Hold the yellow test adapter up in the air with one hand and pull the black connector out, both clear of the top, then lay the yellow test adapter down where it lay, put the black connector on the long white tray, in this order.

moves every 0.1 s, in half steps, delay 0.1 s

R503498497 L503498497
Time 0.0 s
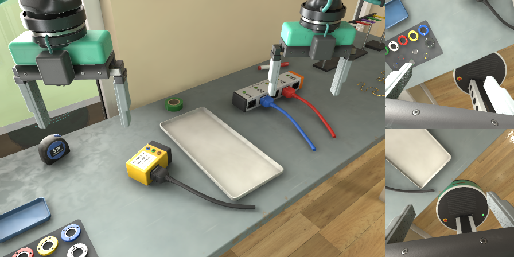C537 R554577375500600500600500498110e639527339 L461566338500600499600500499110e413514258

R495500496502496501500 L504508506502502501500
R483500494506490502500 L507522522504508500500
R469502492511482504500 L512542541507514498500
R457504490517476506500 L516560558508518497500
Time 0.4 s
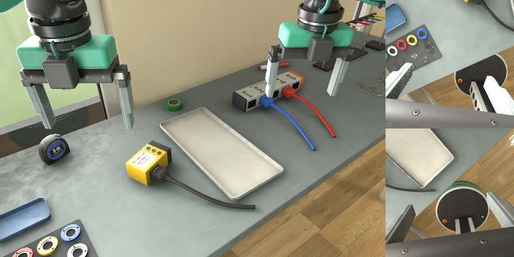C537 R551577375499600503600501503110e639527339 L462570342500600501600500495110e413514259

R449504487519470507500 L518572569510520497500
R445502487519468507500 L521576574511522498500
R443502487521468508500 L520578576512524496500
R441504486521468508500 L521578579512524496500
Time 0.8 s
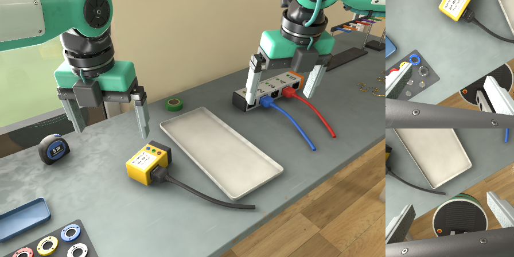C537 R538578372491598517596504527110e633528340 L466587358503600508597498478110e416515275

R442504484521468508500 L519578578514524497500
R442504484521466508500 L522578577514524497500
R442502484521468508500e473502503 L520578576514524497500
R439502485521468508500e471502502 L521578579512524496500
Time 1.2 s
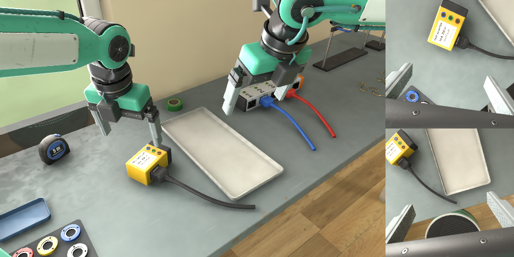C537 R526579370481594528587503550110e628528340 L470604374508599515592498461110e420519290

R444500485519468507500 L518574576512522496500
R447502486519470507500 L518570569512520496500
R458500488515476506500 L514556557511518498500
R468500488511482504500 L512540541509514499500
